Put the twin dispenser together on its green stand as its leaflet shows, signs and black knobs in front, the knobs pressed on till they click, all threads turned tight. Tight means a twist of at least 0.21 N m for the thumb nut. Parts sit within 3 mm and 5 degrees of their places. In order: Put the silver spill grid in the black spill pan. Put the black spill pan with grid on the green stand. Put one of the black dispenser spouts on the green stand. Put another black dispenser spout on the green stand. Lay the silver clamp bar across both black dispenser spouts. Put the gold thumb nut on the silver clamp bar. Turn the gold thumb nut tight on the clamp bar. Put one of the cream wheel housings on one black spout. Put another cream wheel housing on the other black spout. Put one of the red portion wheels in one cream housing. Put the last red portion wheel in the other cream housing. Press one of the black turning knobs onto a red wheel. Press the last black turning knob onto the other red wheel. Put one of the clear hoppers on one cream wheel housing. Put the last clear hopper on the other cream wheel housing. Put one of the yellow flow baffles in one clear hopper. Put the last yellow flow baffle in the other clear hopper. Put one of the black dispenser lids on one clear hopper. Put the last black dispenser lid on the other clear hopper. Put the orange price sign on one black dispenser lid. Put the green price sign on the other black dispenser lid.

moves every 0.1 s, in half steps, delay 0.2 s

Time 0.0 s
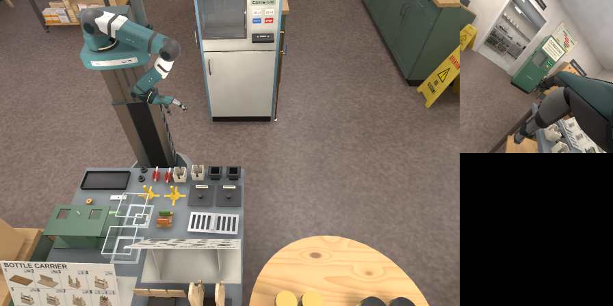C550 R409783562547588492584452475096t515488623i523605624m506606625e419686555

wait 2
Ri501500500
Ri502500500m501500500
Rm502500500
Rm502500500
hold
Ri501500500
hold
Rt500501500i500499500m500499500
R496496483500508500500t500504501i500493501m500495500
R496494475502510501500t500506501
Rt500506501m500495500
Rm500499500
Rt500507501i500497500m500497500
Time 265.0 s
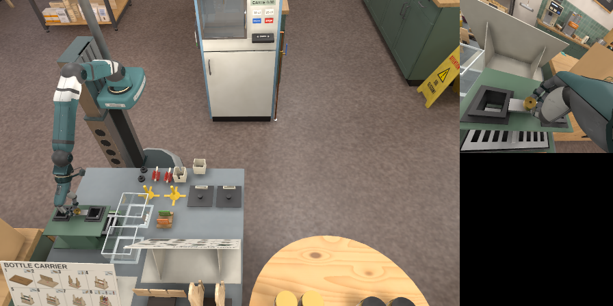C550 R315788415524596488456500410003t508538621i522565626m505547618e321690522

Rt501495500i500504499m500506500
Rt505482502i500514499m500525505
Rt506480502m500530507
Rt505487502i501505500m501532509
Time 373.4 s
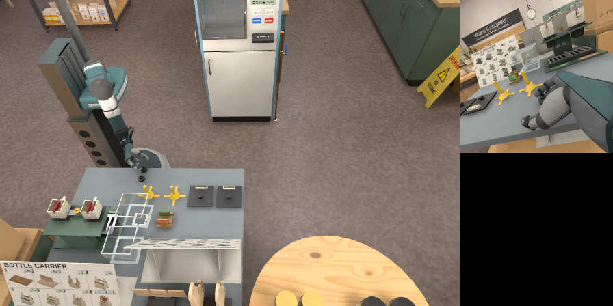C550 R363817500583545467463500407034t515513624i515581625m506544575e341712523

R503502500
hold
hold
hold
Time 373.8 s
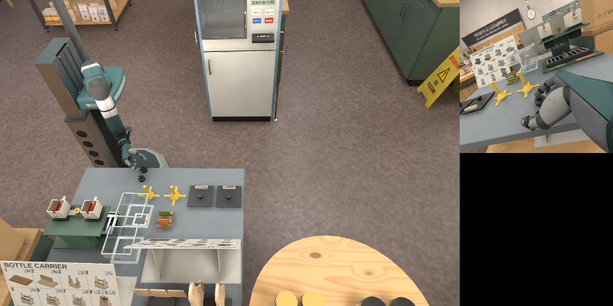C550 R362818500583545467464500407034t515513624i515581625m506544575e339712523

R500516500
R497528500
R497524500
hold
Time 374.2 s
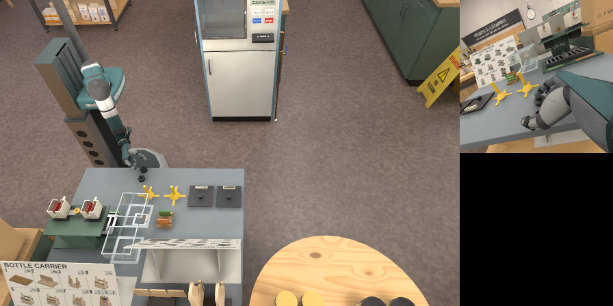C550 R362819500583545467464500407034t515513624i515581625m506544575e339713523

hold
hold
hold
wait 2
R498520499
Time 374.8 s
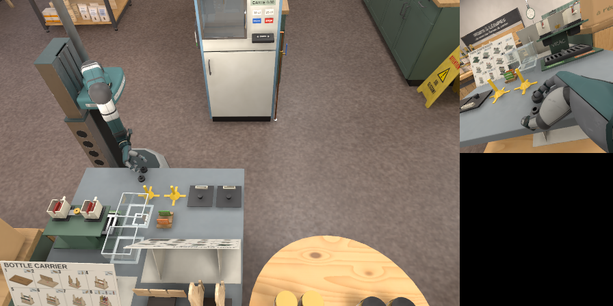C550 R361822500583545467463500407034t515513624i515581625m506544575e339716522

R500540497
R500542497
R500530500
R499516502
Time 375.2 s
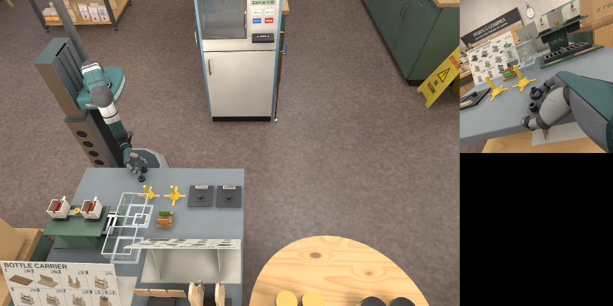C550 R361827499583545467463500407034t515513624i515581625m506544575e339720521

hold
hold
Rt500505500i500495500
hold
Rt500505500i500495500
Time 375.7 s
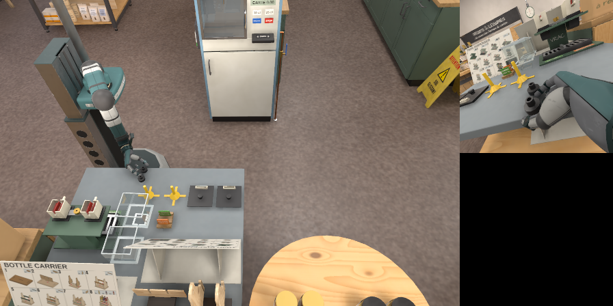C550 R361830499583545467463500407034t515513624i515581625m506544575e340725520

Rt500504500i500495500
Rt500504500i500495500
Rt500504500i500495500
Rt500504500i500495500
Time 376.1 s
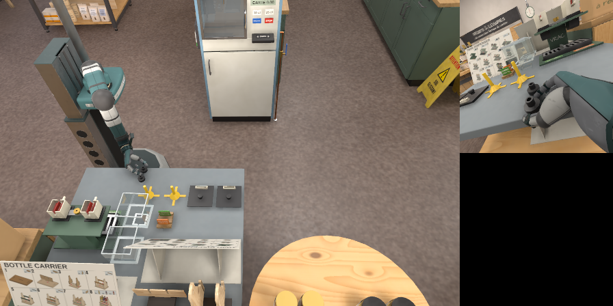C550 R361830499583545467463500407026t515518625i515575625m506544575e340724520

Rt500505500i500495500
Rt500504499i500496499
Rt500511497i501489497m500500497
Rt501518495i502482495
Rt501519495i502481495m500500497
Rt502520495m500500497
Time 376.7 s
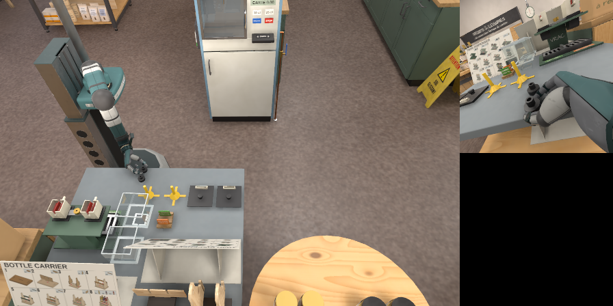C550 R361830499583545467463500407020t515522624i515570625m506544574e340724520

Ri503481494m500500497
Rm500500497
Rm500500497
hold
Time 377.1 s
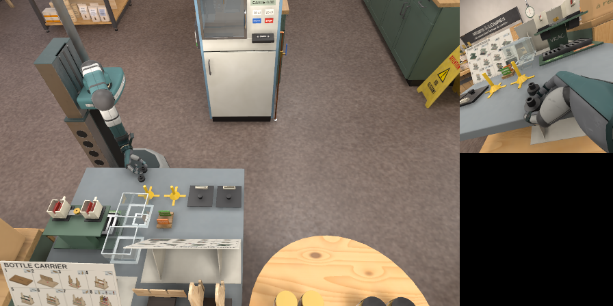C550 R361830499583545467463500407018t515523624i515569625m507544570e340724520

R500494500502500501500i502481495m500500497
R501470498
R503442497504500501500m500500497
R508430494515500508500
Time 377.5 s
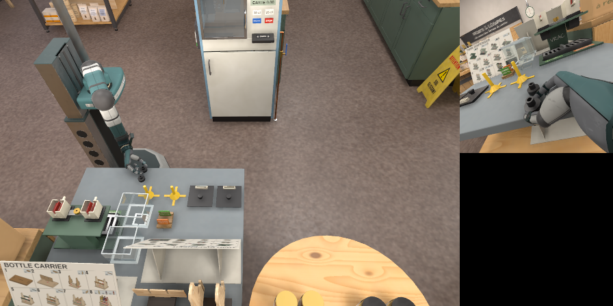C550 R361829500583546467463500407018t515523624i516569625m507544566e340724520

R515434492526498515500
R518444492534496519500
R518454492535498520500
R518458489534498519500
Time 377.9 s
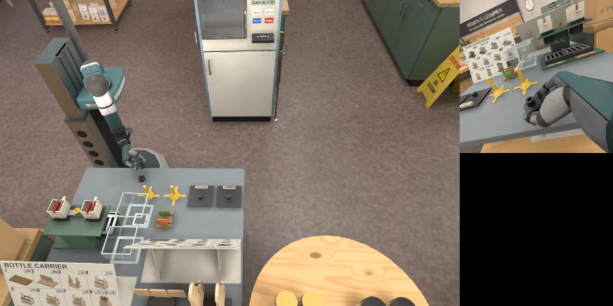C550 R363817498580553473464507407018t515523624i515569625m507544563e338703526

R516460488535498520500
R519458487535496520500
R519458487535496520500
R518460489534496522500
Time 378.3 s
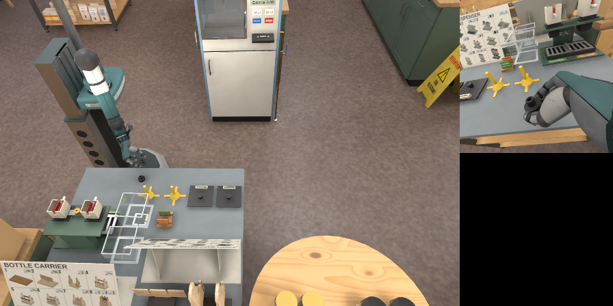C550 R366809497573568489463525411018t515523624i515569625m507544563e332681538

R516462488534496522500
R516462488535496520500
R518462489535498520500
R519462487535498520500
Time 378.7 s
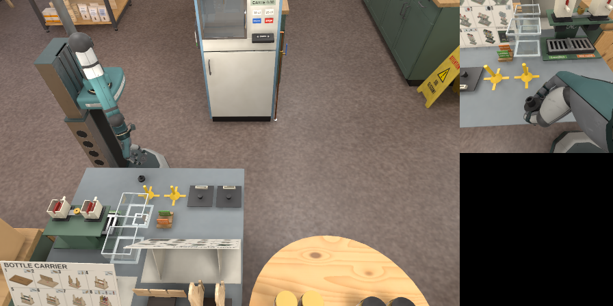C550 R370801495562578508460540417018t515523624i515569625m507544563e327670548

R519464487534496522500
R519464487534496522500
R518464489534496522500
R519464490534498522500
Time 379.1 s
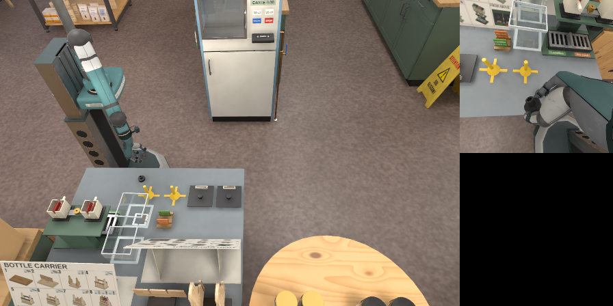C550 R373793493550582528455553428018t515523624i515569625m507544563e327669550

R519464490534498522500
R519466487534496522500
R518466489534496522500
R518466489534498522500
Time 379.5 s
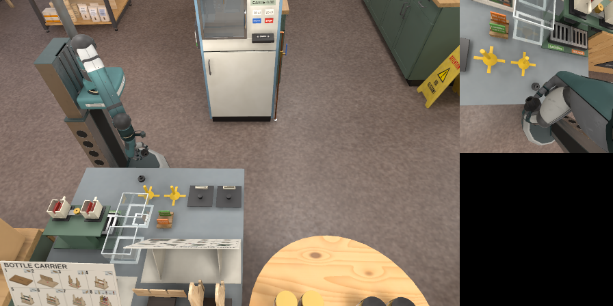C550 R376785492537579549447561441018t515523624i515569625m507544563e331673546

R515468489532498521500
R509480492522498514500
hold
hold
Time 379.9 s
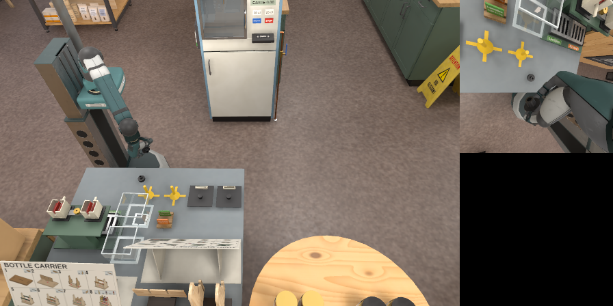C550 R379779490526571565439564453018t515523624i515569625m507544563e337684538

hold
hold
hold
hold
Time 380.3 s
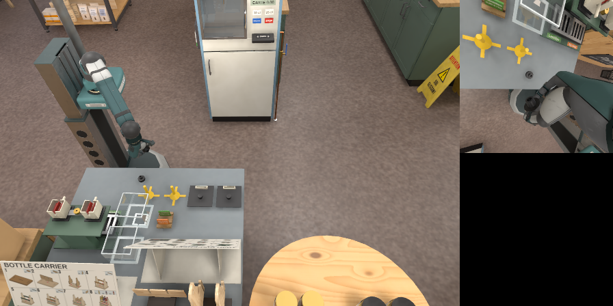C550 R380777490523568570437565457018t515523624i515569625m507544563e338687537

R498500499
hold
hold
hold
B499500499
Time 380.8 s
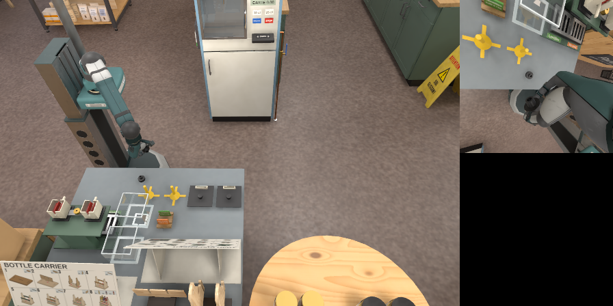C550 R380777490523568570437565457018t515523624i515569625m507544563e338687536

B496500491
R500500500 B489500475
R496500499 B481501457
B475501442
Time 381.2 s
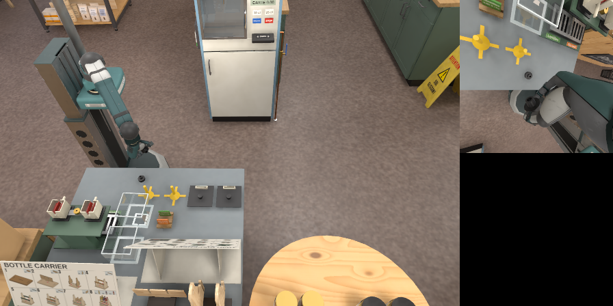C550 R378777488524568569436565458018t515523624i515569625m507544563e337687536

B471502433
R498500499 B470502430
R498500499 B470502433
B474501443
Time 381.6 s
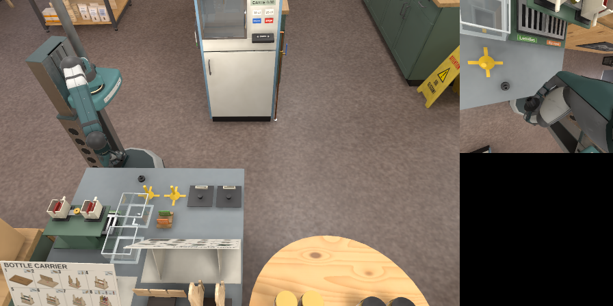C550 R347777475535568564430565470018t515523624i515569625m507544563e318687530

B480501455
B488501471
R506500500 B496500485
B507500485
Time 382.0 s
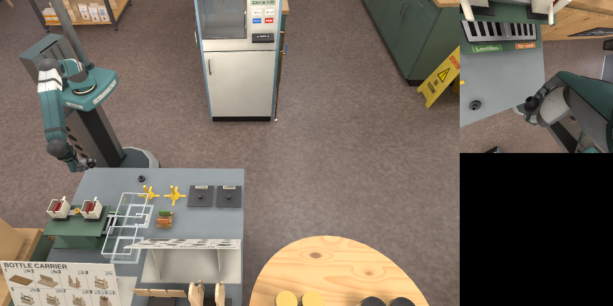C550 R320777469544568559427565480018t515523624i515569625m507544563e296687526

B518500471
R503502500 B529499452
R501502498 B536498439
R498500499 B538498434
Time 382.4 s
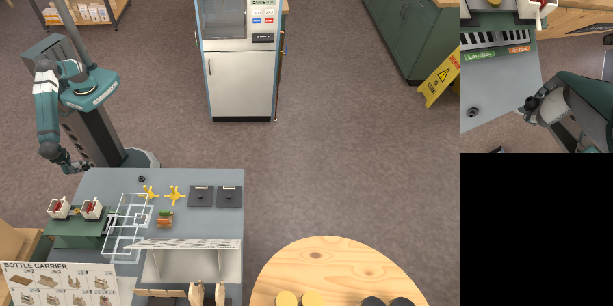C550 R313777464548568555425565485018t515523624i515569625m507544563e294687524

B536498439
B529499450
B520499466
hold
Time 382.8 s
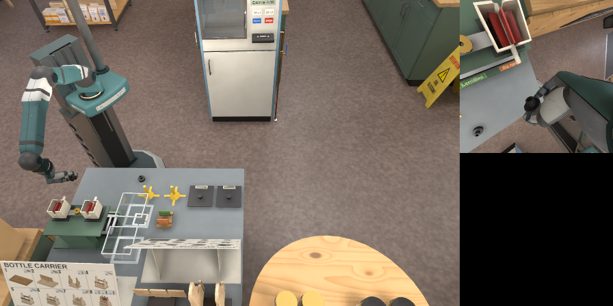C550 R302777450557568546424565499018t515523624i515569625m507544563e293687513

R502498504
R503498503
hold
hold
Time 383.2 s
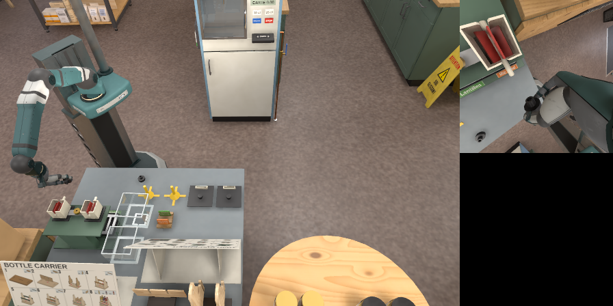C550 R299777447559568543424565502018t515523624i515569625m507544563e292687509

hold
hold
R500512476
R500526452
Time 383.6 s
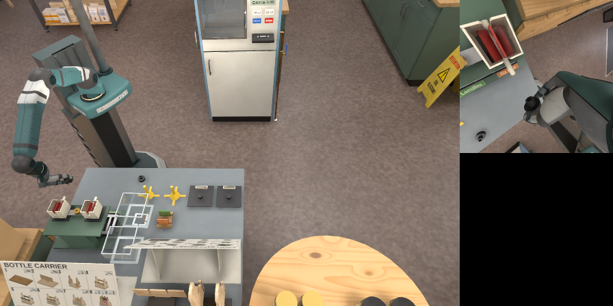C550 R299777447559568544424565502018t515523624i515569625m507544563e292687509

R499534441500500500500
R498532445
R499518467
hold
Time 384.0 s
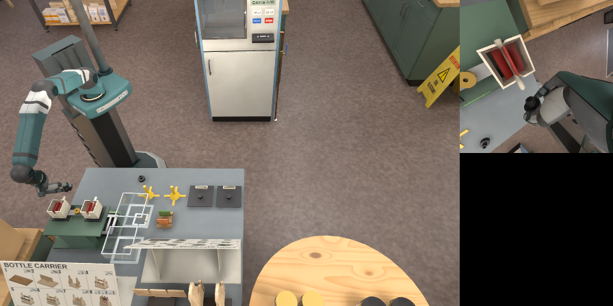C550 R299782438559568544424565502018t515523624i515569625m507544563e292697504

R498500499
hold
hold
hold
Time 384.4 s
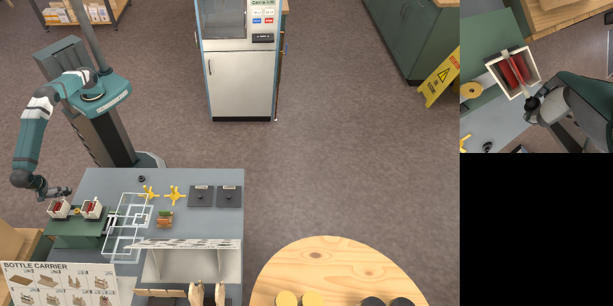C550 R299784435559568543424565502018t515523624i515569625m507544563e292703501

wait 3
R501498496499502502500
R501496490
R501498490499502502500
R499500489
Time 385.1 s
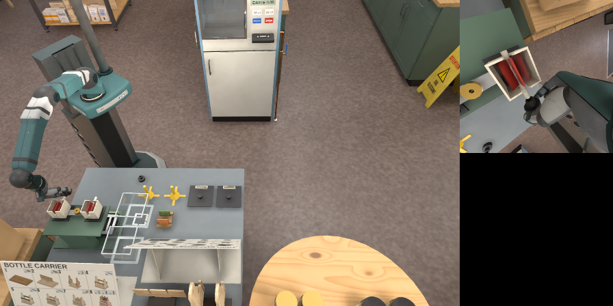C550 R299784435559568543424565502018t515523624i515569625m507544563e292703501

R499500489
R499500486
R499500483
R499500483
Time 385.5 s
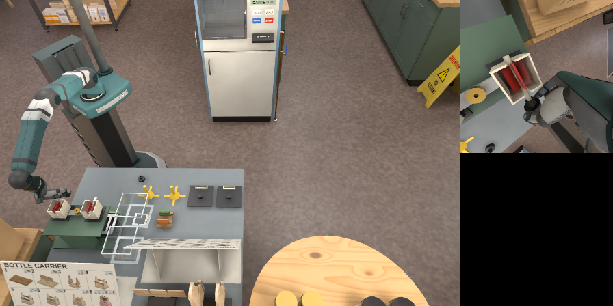C550 R299783432559569542424564502018t515523624i515569625m507544563e292706500

R498500487
R498500490
hold
hold
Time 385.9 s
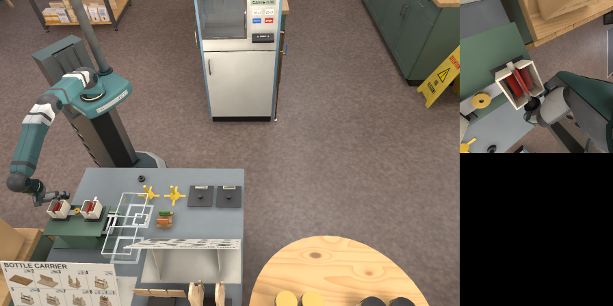C550 R299784429559569542424564502018t515523624i515569625m507544563e292711498

hold
R499500502
R500500506
R499500510500498500500
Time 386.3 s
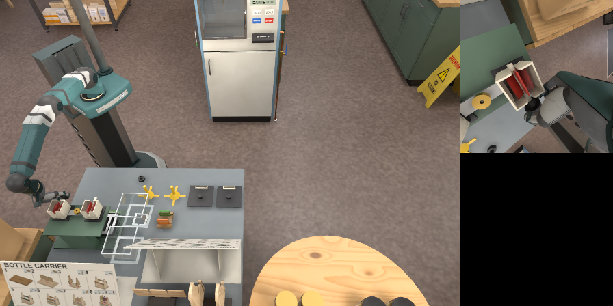C550 R299783429559569542424564503018t514523624i515569625m507544563e292712497

R501500511
hold
R500500503
R500500500500500500500t501519495m500501499
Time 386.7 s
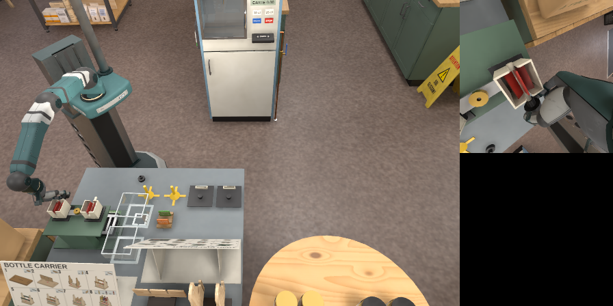C550 R299783431559569542424565502018t515523624i515569625m507544563e292709498

hold
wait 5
R502498501
hold
hold
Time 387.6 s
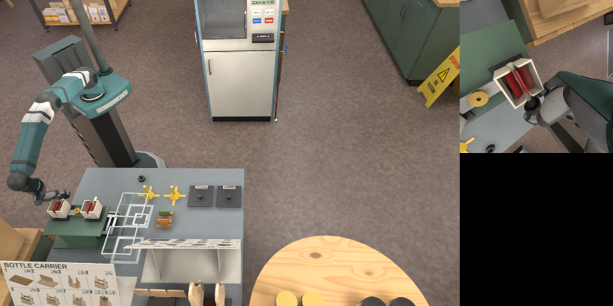C550 R299784431559569542424565502019t515523624i515569625m507545562e292709499

hold
R498498499
R498498496
R500498494497502500500
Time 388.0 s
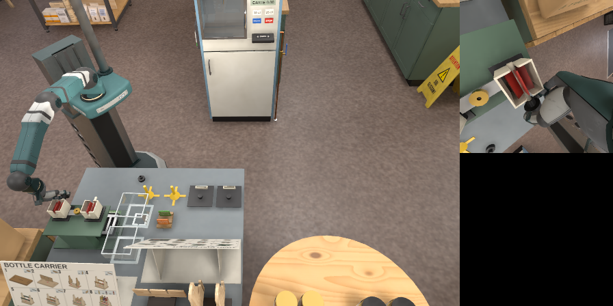C550 R299783431559569542424565502019t515523624i515569625m507545562e292708499

R501500493
hold
hold
hold
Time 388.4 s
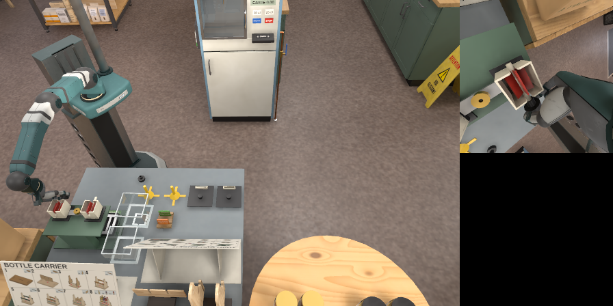C550 R299783430559569541423564502019t515523624i515569625m507545562e292709498

hold
Rt500510498i501490498
Rt499500500i500499500
Rt500498500i500502500
Rt500496500i500504500
Rt500490500i500510500m500499503
Ri500510500m500499506
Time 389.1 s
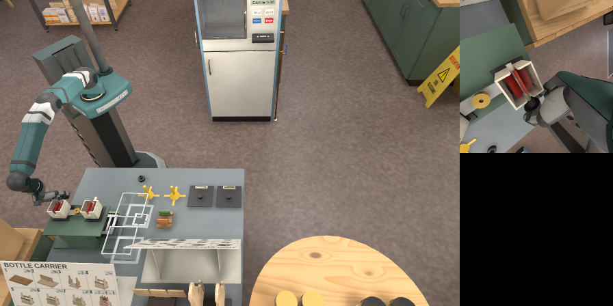C550 R299783429559569541423564502022t515521624i515571626m507545562e292709498

Rt500495500i500506500
Rm500500506
Rm500500506
hold
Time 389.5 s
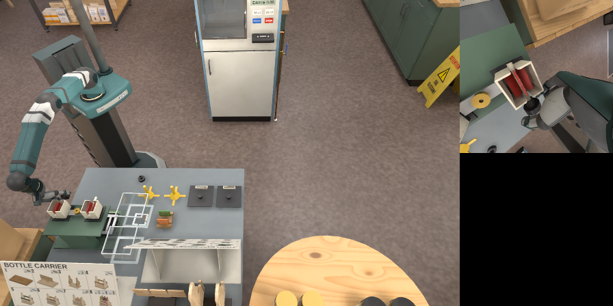C550 R299783429559569541423564502035t515513624i515581626m507544568e292709498

R501496514
R502488537m500500501
R502472558
R501458565
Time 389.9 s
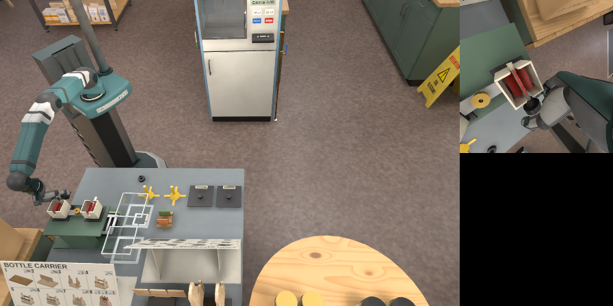C550 R299783430559569541423564502034t515513624i515581626m507544573e292708499

R511468563492498501500
R530498563480494501500
R546522559470490500500
R553532549466488499500
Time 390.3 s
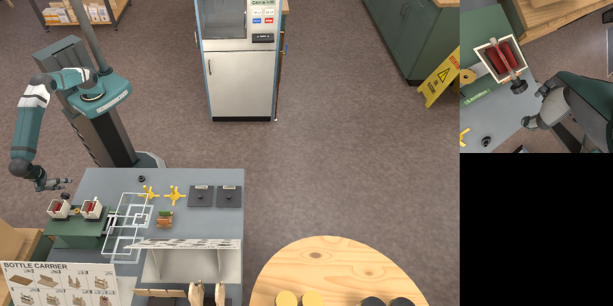C550 R299777442559570540423564500034t515513624i515581626m507544574e293689508

R552534538464488498500
R552536535464488498500
R552534535464488498500
R552536535463488497500
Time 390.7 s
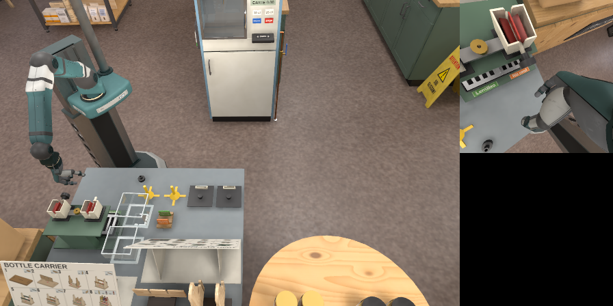C550 R309783452557578527424562479034t515513624i515581626m507544574e297674521

R550536534463488497500
R550536534463488494500
R550536534463488494500
R550536534464488492500
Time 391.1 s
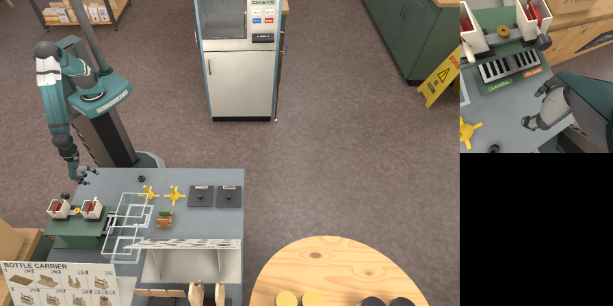C550 R319790458556582513428556460034t515513624i515581626m507544574e302668528

R552538535464488492500
R552538535464486492500
R552538532465486491500
R552538532464486490500
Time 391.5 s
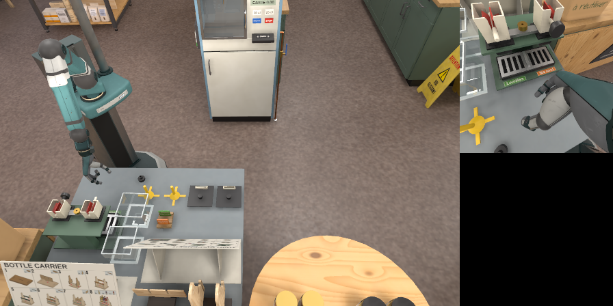C550 R330798465560580496436545438034t515513624i515581626m507544574e306667530

R553538533465486488500
R552538535465486488500
R550540534467486487500
R552540532465486485500
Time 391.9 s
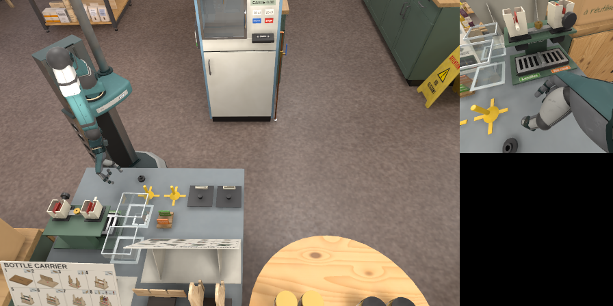C550 R340806472566573483445531422034t515513624i515581626m507544574e314674523

R552540532466486484500
R552540532466486484500
R552540532468486482500
R552540532468486482500
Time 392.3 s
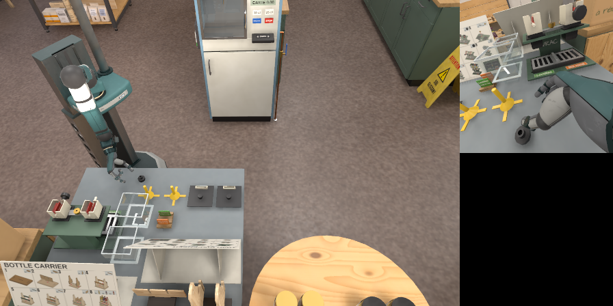C550 R351813478574562474456516411034t515513624i515581626m507544574e325691513

R541532526474488485500
R521518513
hold
R502500501
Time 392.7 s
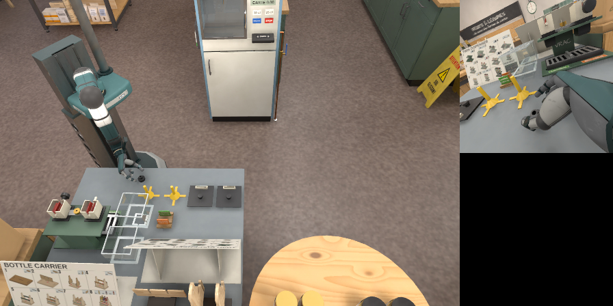C550 R361820484583547471466501406034t515513624i515581626m507544574e336713508

hold
hold
hold
hold
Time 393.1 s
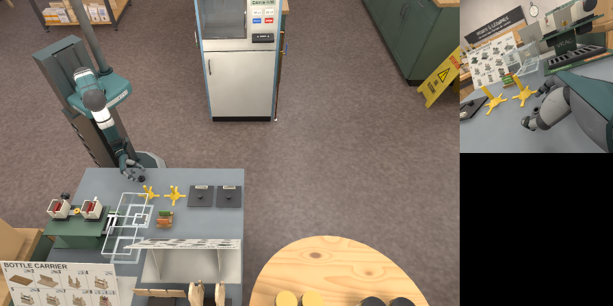C550 R362821485584545470467500406034t515513624i515581626m507544574e337715508

R497522500
R496544499499500502500
R496546499
R498532499
hold
